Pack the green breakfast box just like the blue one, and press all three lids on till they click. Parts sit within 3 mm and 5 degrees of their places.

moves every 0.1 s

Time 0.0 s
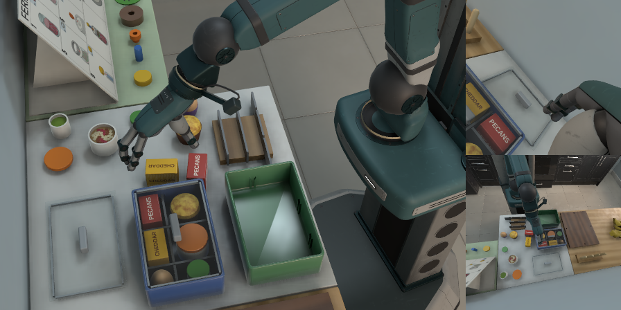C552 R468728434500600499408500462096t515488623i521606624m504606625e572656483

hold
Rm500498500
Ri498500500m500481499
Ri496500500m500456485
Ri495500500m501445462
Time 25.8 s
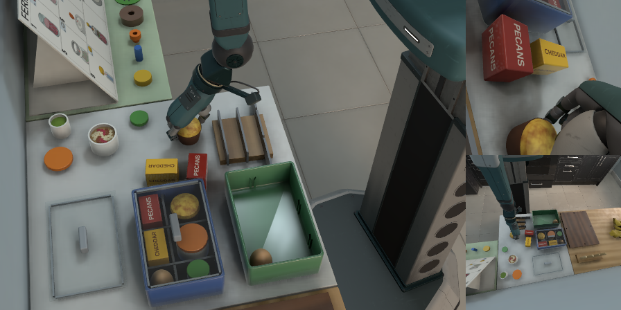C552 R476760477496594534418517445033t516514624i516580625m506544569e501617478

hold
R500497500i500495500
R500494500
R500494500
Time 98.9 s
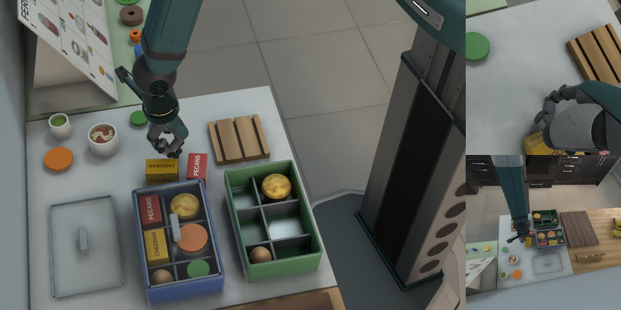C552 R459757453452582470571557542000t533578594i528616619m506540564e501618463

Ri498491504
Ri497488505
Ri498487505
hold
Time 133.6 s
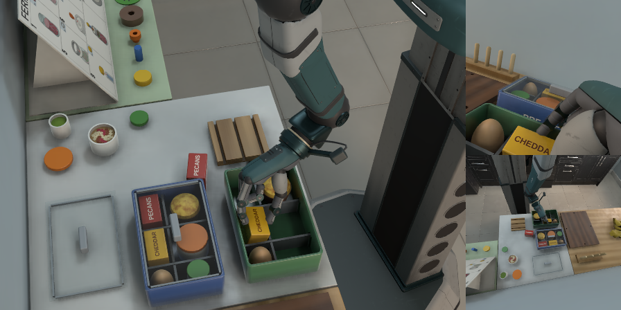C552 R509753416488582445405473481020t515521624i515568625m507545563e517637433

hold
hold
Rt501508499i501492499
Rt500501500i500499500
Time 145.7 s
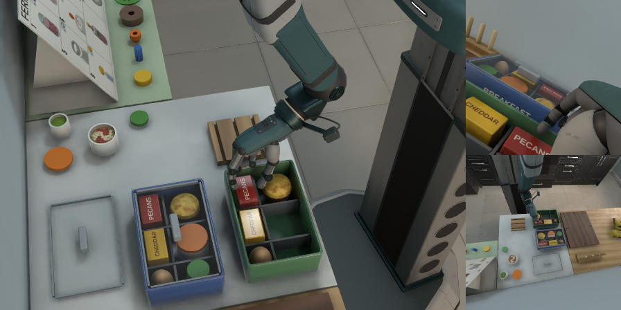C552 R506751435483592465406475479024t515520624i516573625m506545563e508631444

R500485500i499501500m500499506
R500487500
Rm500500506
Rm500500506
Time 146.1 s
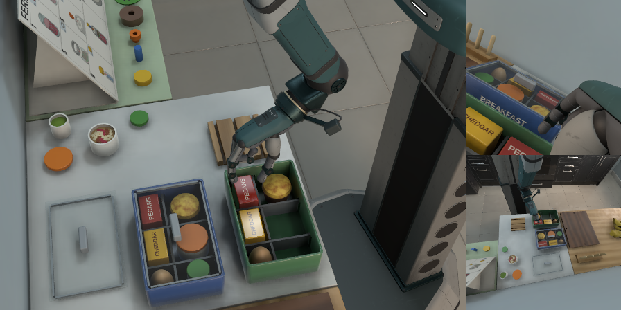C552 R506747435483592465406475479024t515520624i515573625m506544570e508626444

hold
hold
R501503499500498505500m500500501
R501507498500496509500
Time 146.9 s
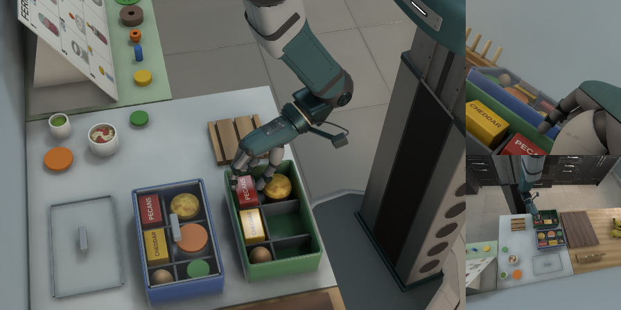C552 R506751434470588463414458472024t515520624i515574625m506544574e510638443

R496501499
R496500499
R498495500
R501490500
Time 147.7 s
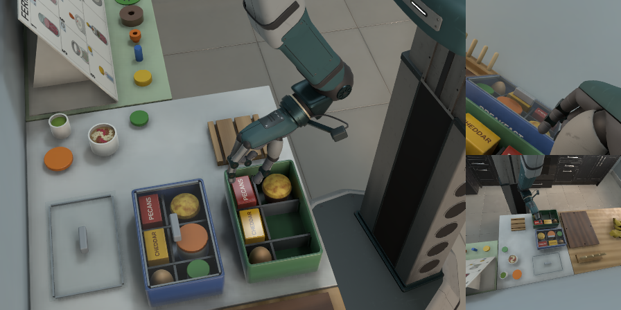C552 R505745433469588463414458472024t515520624i515574625m506544574e509633443

hold
hold
R500496500
R500493500
R500495500
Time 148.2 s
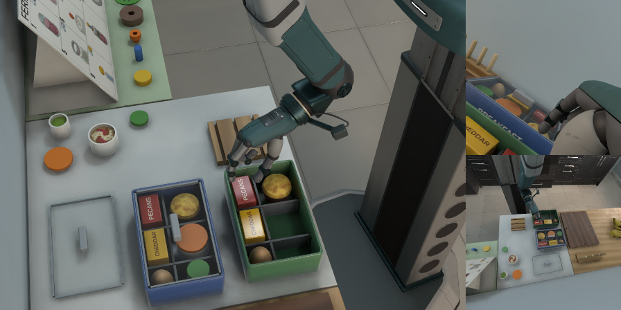C552 R505744433469588463414458472024t515520624i515574625m506544574e509632443

R500498500
hold
hold
Rt504502501i500504500m500500501
Rt528516498i500520499m499502517
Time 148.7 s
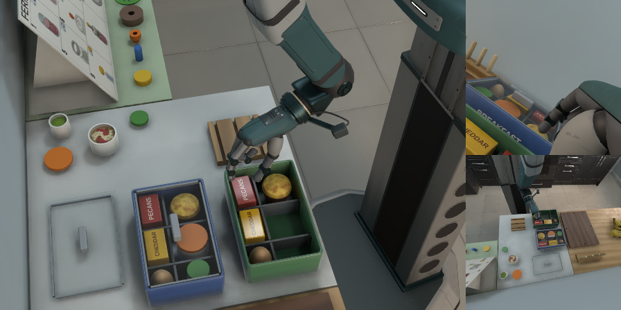C552 R505743433469588463414458472024t518521625i515576625m506543575e509631443

Rt548537486i501546490m497526545
Rt547555468i508554481m497578544
Rt520563456i510545475m499605508
Rt494551462i509524482m501581483
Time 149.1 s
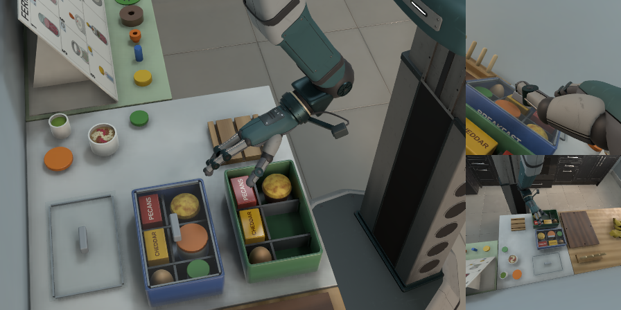C552 R505743433469588463414458472036t571583588i523636605m503633618e509631443

Ri505511490
Rt490511492i503502498m501507494
Rt496497506i502493507m500480513
Rt493488514i502483515m500423518
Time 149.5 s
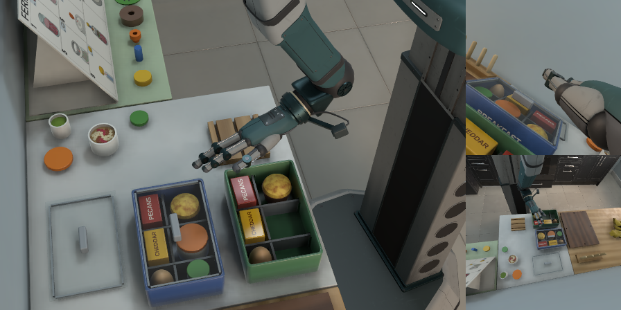C552 R505743433469588463414458472022t558600579i527637604m504638615e509631443

Rt485482517i502478516m501395481
Rt477481512i501478514m501418445
Rt482488506m501465447
Rt490494502i500491504
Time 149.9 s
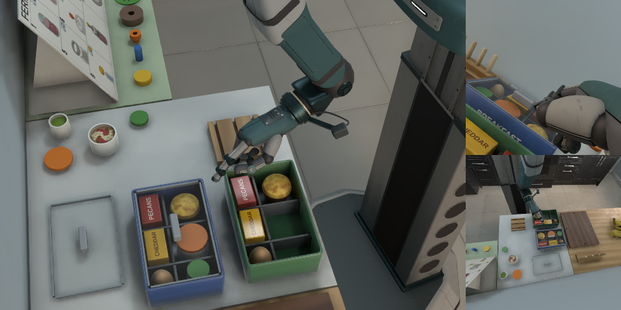C552 R505743433469588463414458472000t534581594i529613620m505540570e509631443

Rt497497501m500500493
Rm500501495
R502501501502499499500t500498500
R506503501506497497500
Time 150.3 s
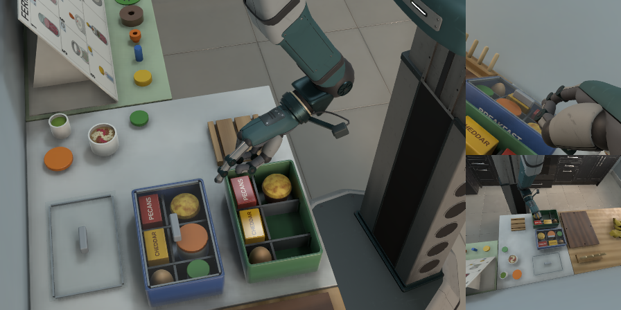C552 R505744434471589465413460470000t533578594i529610621m505540564e509631443

R510505501510495495500
R512506502513494493500
R513507503514493492500
R513507502513492492500
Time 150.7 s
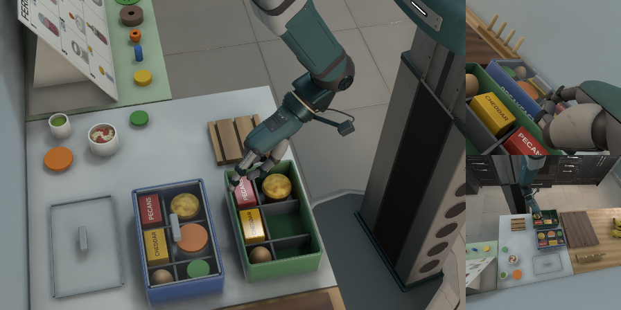C552 R511747435483597480414476455000t533578594i529610621m505541564e510625441

R513507502513492493500
R512506502512492493500
R509508501510494494500
R505512500506496496500
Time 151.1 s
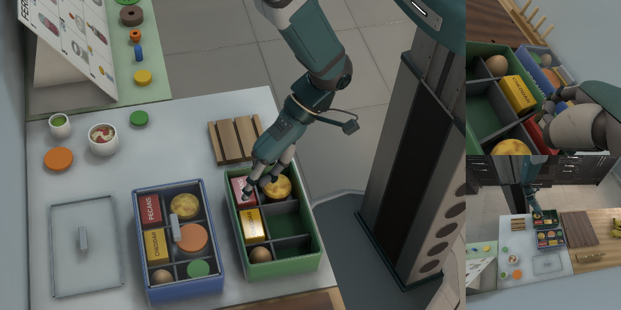C552 R516751436493600495418491444000t533578594i529610621m505541564e512620439

R502513500
R501510500
R500505501
R500502503
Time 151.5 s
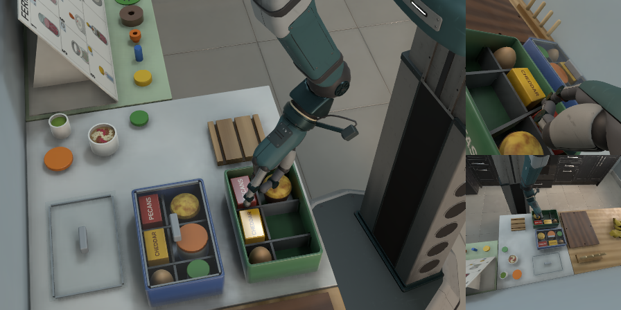C552 R516755437494600496418493443000t533578594i529610621m505541564e512623438

R500498503500501500500
R500493502
R500487501
R500482500
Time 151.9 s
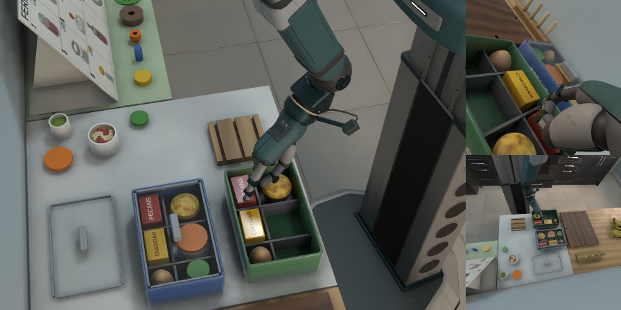C552 R516751437494600496418493444000t533578594i529610621m505541564e512620439

R500485500
R500493500
hold
hold
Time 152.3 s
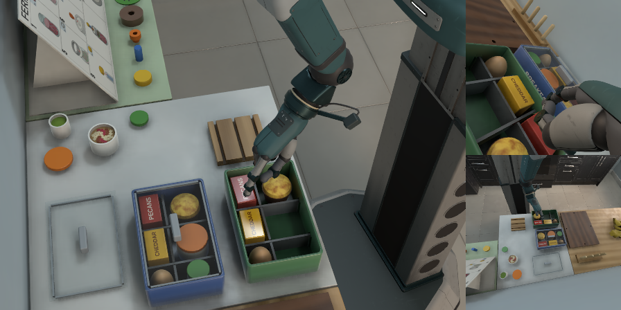C552 R516748437494600496418493444000t533578594i529610621m505541564e512616439

R500491500
R500484500
R500483500
R500485500
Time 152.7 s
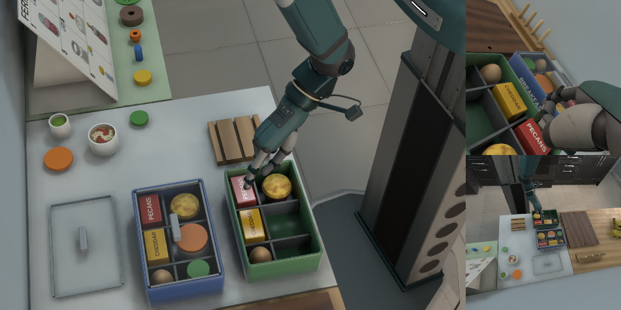C552 R516741437494600496418493444000t533578594i529610621m505541564e513610440

R500491500
hold
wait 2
Rt500498502i499500500
Rt499485515i496499501m500500501
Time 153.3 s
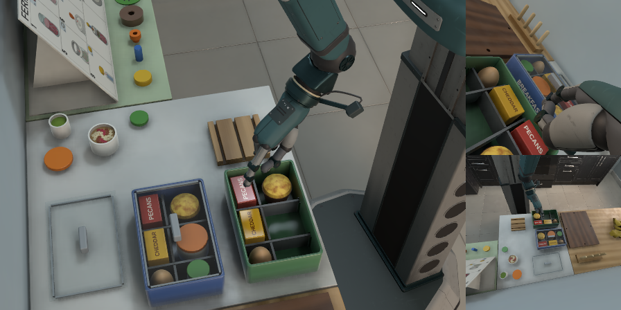C552 R516740437494600496418493444000t533577596i528610621m505541564e514608440

Rt493456530i491498502m501501505
Rt488430528i490496502m501500506
Rt487433515i492496502m501502508
Rt488450500i495497501m500502505
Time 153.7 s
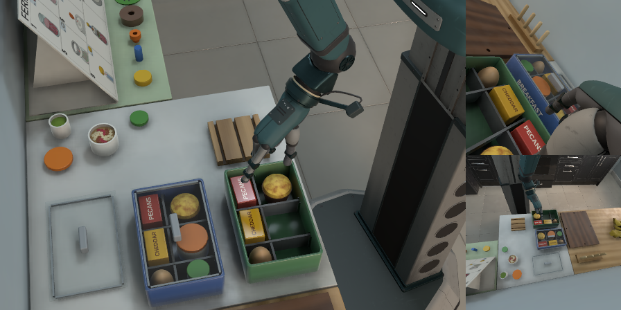C552 R516740437494600496418493444053t521506627i517607623m507542572e514608440

Rt492474496m500503504
Rt496487497
Rm500501501
R499500500t500503501i500497501
R490502507499505499500t500511501i500482501
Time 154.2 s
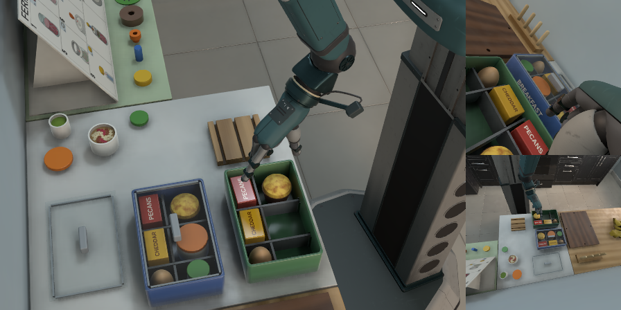C552 R516740437494600496418493444071t515489623i516605624m506544574e514608440

R478505517498513498500t500511501
R467508526496518498500t500512500i500487500
R460510531495521498500t499511500i499494500
R459510533495522498500t499511500i499495501
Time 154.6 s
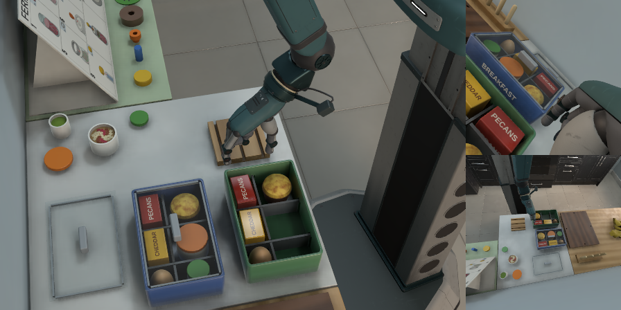C552 R503743447496600492406493467046t515504625i515586625m506544574e506609453

R459510534495521498500t500505500i500492500m500500499
R458510534495520498500t501500500i500499500m500499500
R458510534495520499500t501504500i501495500m500500499
R458510535495519499500t500516499i501487499m500500497
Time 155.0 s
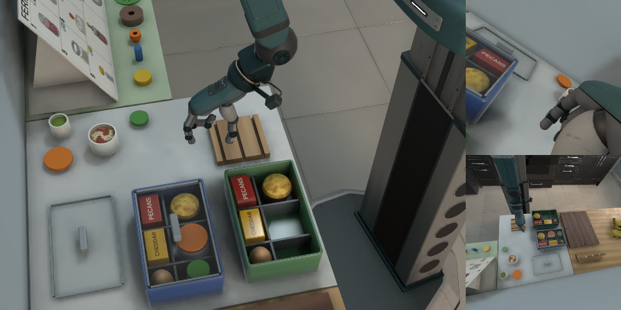C552 R485748460495599484400495498038t516509625i515581625m506543574e500611469

R459510535495518499500t500499500i500501500m500501500
R459510534495517500500t500497500m500500501
R459510534495516500500
R460510534495515500500
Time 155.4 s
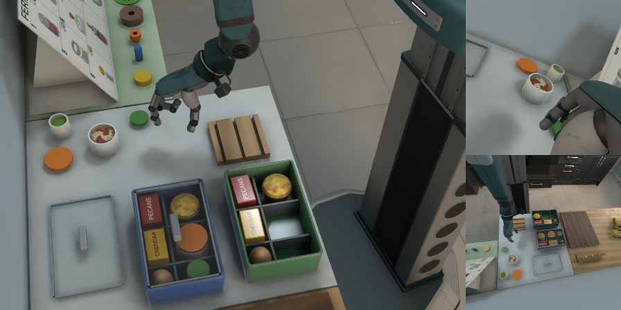C552 R467753474492597478403497524036t515511625i515581625m506544574e498615482

R460509534495515500500
R464508531495513500500i500501500
R470508527496511501500
R480505518498507501500
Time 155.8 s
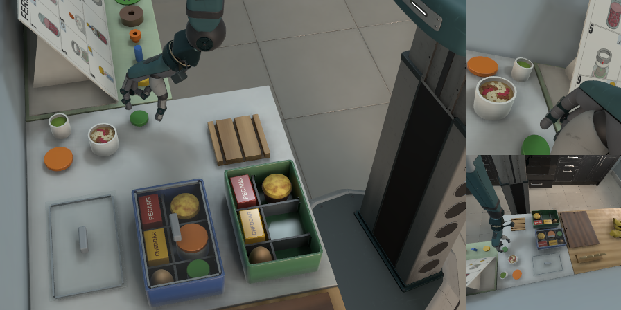C552 R451757487487595472410500543037t515511625i515582625m506544574e497620491

hold
R499499502
hold
R500500501500500500500
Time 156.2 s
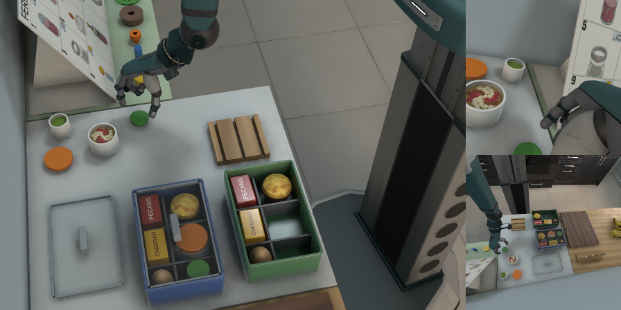C552 R449757488486595472410500545037t515511625i515582625m506544574e497621493

R501507501
R501516501
R501518500
R501515500
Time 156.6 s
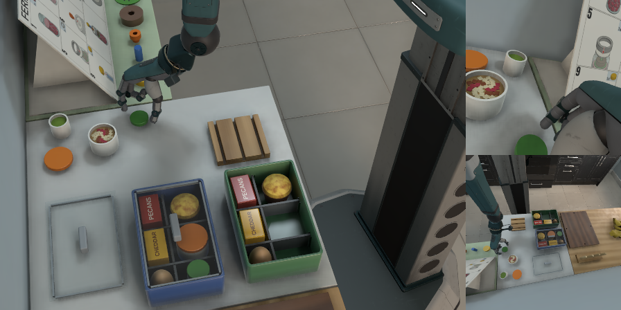C552 R449762489486595472411500545037t515511625i515582625m506544574e497626493

R500509501
hold
R500500500
hold
Rt500502500i500498500
Rt500505500i500495500
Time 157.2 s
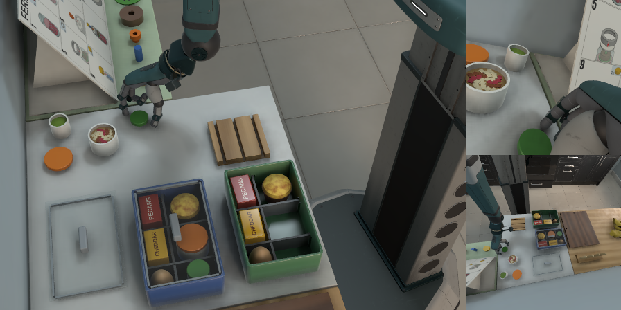C552 R449765489486595472411500545037t515511625i515582625m506544574e497629493

hold
Rt500504500i500495500
Rt500504500i500495500
Ri500495500
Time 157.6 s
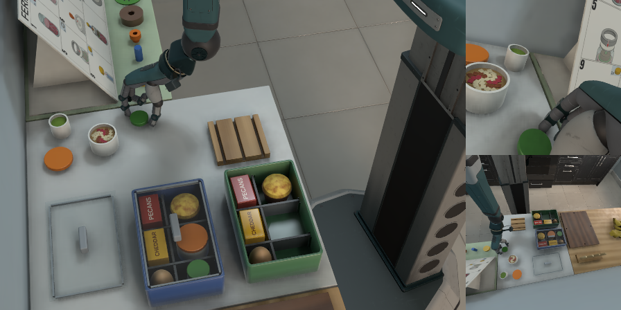C552 R449765489486595472411500545028t516516625i515576625m506544574e497629493

Rt500504500i500495500
Rt500504500i500495500
Rt500505500i500495500
Rt499502499i500497499
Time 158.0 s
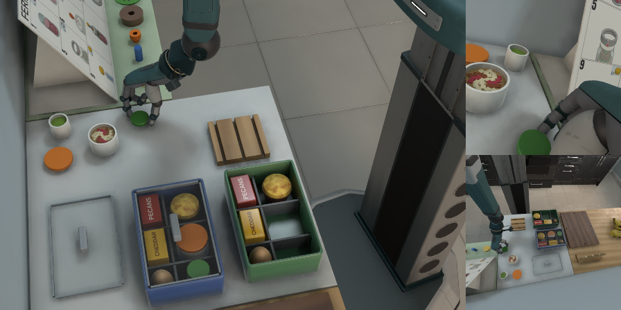C552 R449765489486595472411500545023t516520625i515571626m506544574e497629493

Rt500512498i501488497m500500498
Rt501521495i503479494m500500497
Rt503527493i504475492m500500497
R500494500m500500497
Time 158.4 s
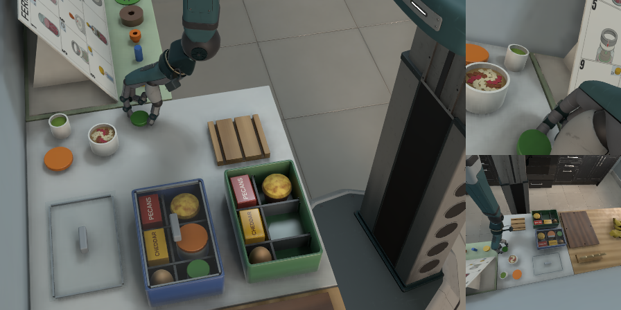C552 R449764489486595472411500545021t515521624i516569625m506544571e497629493

R500485500t503527493i503475492m500500497
R500473500m500500497
R500463500m500500497
R495467494500499500500
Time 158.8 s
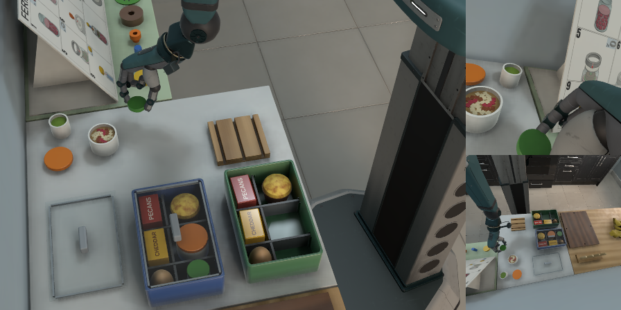C552 R449752489486595472411500545020t515521624i516570625m506544567e498618493

R488480486500497500500t503526492m500500497
R474491485500496500500
R459498489m500500497
R452500493
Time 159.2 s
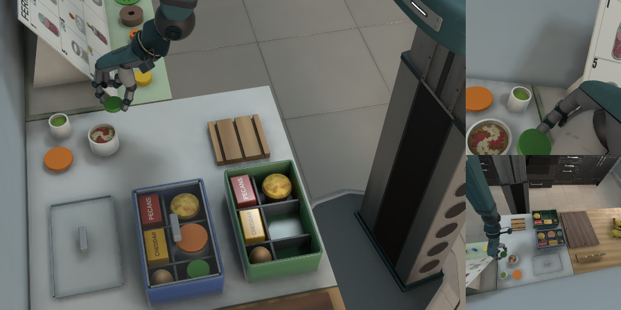C552 R435748483487595471409500541020t515522624i516570625m507544564e498615489

R451500495500499500500
R451499495500498500500i503474491m500501499
R452499495
R461503497
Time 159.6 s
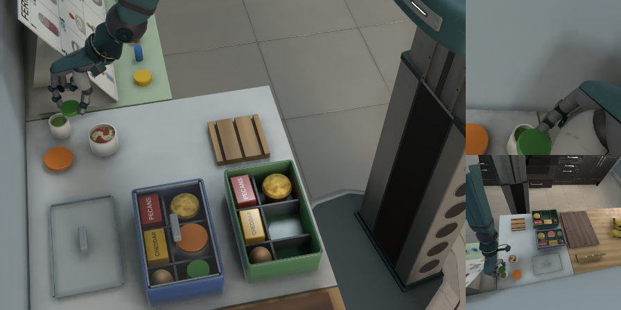C552 R414748481488595471408500539020t515522624i517570625m506545563e497624488

R473509499
R485509500
hold
hold
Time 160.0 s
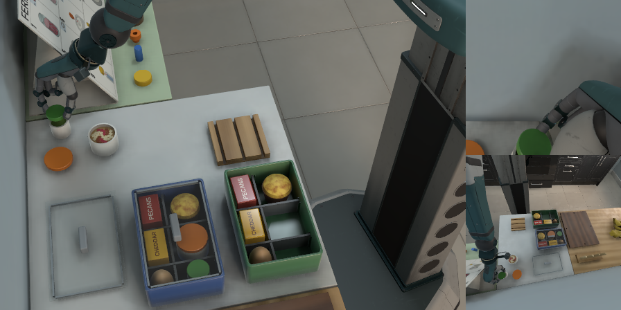C552 R409751481488595471408500539020t515522624i517570625m506545563e497632487

hold
R500505501
R500509501t504525493
R500509500500500499500
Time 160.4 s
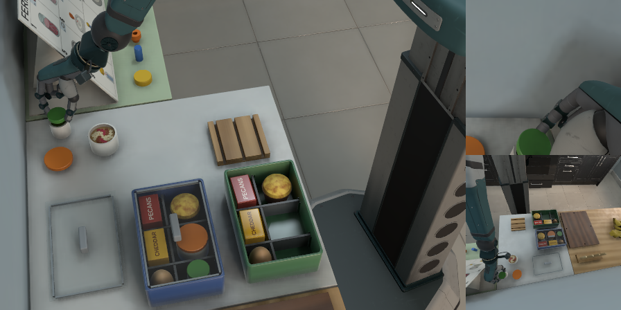C552 R409754481488595471408500539021t516522624i517570625m506545563e497634488

R499506500
R500506500
R500505501
R500505501
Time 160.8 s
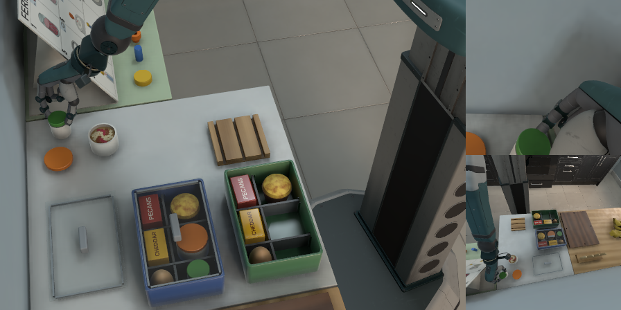C552 R409756481488595471408501539021t517522624i517570625m506545563e497637488

R500506500
R501508500
R501508500
R501504500
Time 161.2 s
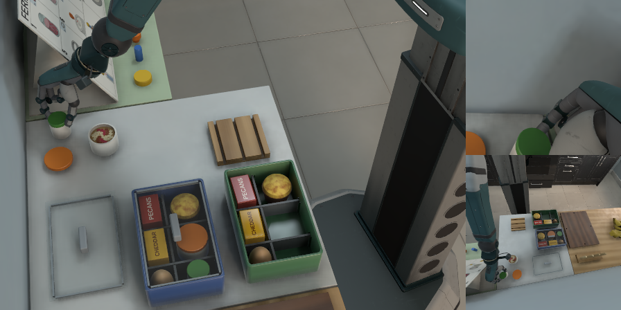C552 R409757481488595471408500539021t518521624i517569625m506545563e498639488

R501497500
R501492500
R500488500
R500491500
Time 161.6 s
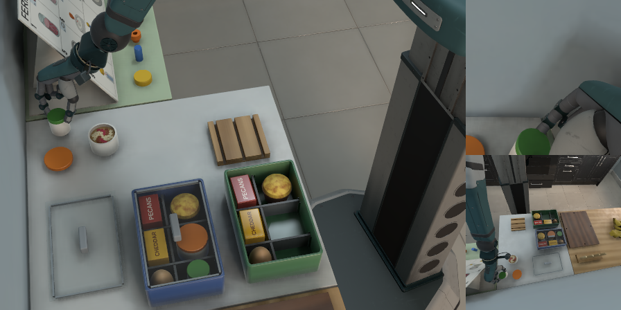C552 R409753481488595471408501539021t518521624i517569625m506545563e497635488

hold
hold
hold
hold
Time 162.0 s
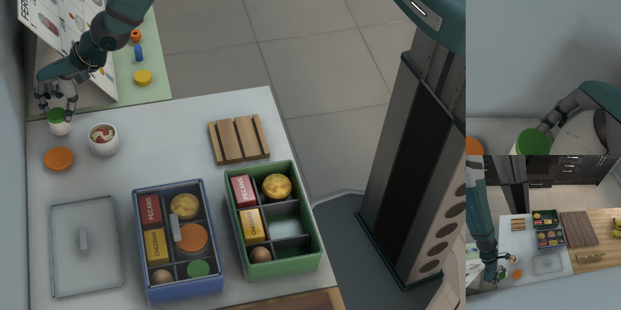C552 R409753481488595471408501539021t518521624i517569625m506545563e497635488

R501483500
R502467498500499500500
R510462490500498500500
R519466480500496499500
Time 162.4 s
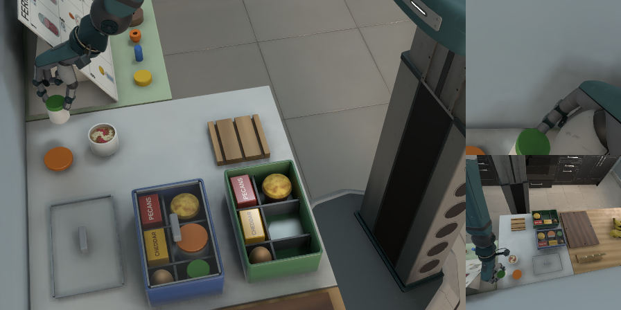C552 R412740478489595471407500538021t518521624i517569625m506545563e497622487

R528478471500495499500
R535491465500494499500
R537498462500493499500t500526493
R537500460500492499500
